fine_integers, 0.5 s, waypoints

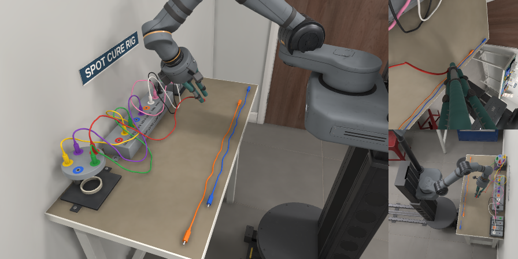R 500 -1 114, -29 -45 -85, 23 -89 39, 15. Base. Camera 234 837 632, 26 -75 -61, -95 -32 -1
50000,-88,11369,26485,2255,-4639,1536,0,0,0

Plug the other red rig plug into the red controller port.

60368,14741,15950,30004,-1446,1166,602,9,-1,-2
